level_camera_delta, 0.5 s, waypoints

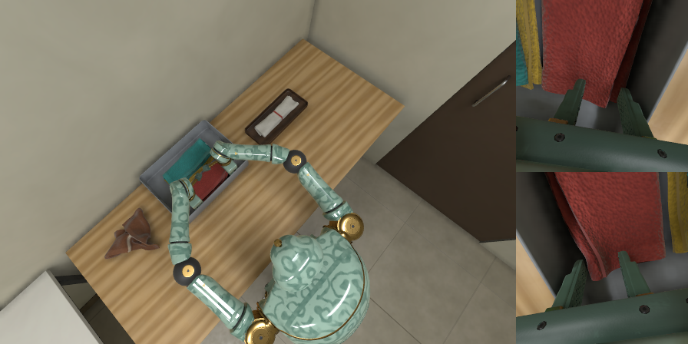R -172 1133 414, -4 100 1, -70 -3 72, 42. L -313 1130 261, -2 100 3, 73 3 -68, 42. Base. Camera 1180, -2 94 33, 100 2 0

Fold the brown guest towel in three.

R509399492511500512500 L507399493511499511500 B500500500
